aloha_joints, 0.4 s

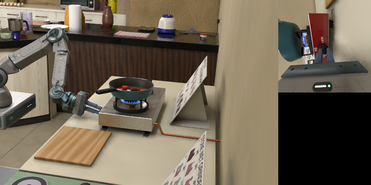R joints -34 56 -59 126 -18 -71 -44, 662 -85 49, 97 2 -25, -25 -5 -97, 14. Torso joints 389. Base. Camera 1172 -1675 719, -18 93 -32, 98 21 4
[-0.599, 0.976, -1.023, 2.205, -0.315, -1.237, -0.760, 0.13, 0.389, 0.000, 0.000, 0.000]

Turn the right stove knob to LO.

[-0.615, 0.947, -1.041, 2.260, -0.330, -1.262, -0.774, 0.45, 0.389, 0.000, 0.000, 0.000]
